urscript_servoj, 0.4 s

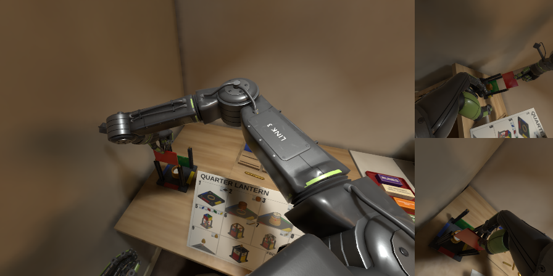R joints 98 9 -106 82 66 -101 114, 546 -76 249, -4 -14 -99, 71 -70 8, 0, tips 15 38 124, 24 52 126, 6 53 125, -10 43 56, -22 42 51. L joints -49 11 -4 125 118 -21 -12, 273 100 151, 42 -90 8, -88 -39 26, 26, tips 15 -27 124, 21 -67 125, 4 -67 126, -12 -68 122, -27 -70 109. Torso joints 464. Base. Camera 96 -37 680, 67 -34 -66, -45 -89 0
servoj([1.7111, 0.1542, -1.8517, 1.4259, 1.1496, -1.7624, 1.9858]) # right
rq_move(255) # right
set_thumb([0.015, 0.038, 0.124]) # right
set_index([0.024, 0.052, 0.126]) # right
set_middle([0.006, 0.053, 0.125]) # right
set_ring([-0.010, 0.043, 0.056]) # right
set_little([-0.022, 0.042, 0.051]) # right
servoj([-0.8469, 0.1928, -0.0700, 2.1793, 2.0637, -0.3723, -0.2131]) # left
rq_move(187) # left
set_thumb([0.015, -0.027, 0.124]) # left
set_index([0.021, -0.067, 0.125]) # left
set_middle([0.004, -0.067, 0.126]) # left
set_ring([-0.012, -0.068, 0.122]) # left
set_little([-0.027, -0.070, 0.109]) # left
set_torso([0.464])
set_base([0.000, 0.000, 0.0000])

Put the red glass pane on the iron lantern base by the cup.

servoj([1.7072, 0.1325, -1.8536, 1.3892, 1.1589, -1.7819, 1.9797]) # right
set_thumb([0.016, 0.050, 0.120]) # right
set_index([0.022, 0.046, 0.124]) # right
set_middle([0.006, 0.047, 0.122]) # right
set_ring([-0.010, 0.044, 0.056]) # right
set_little([-0.021, 0.041, 0.051]) # right
set_index([0.021, -0.067, 0.126]) # left
set_ring([-0.012, -0.067, 0.122]) # left
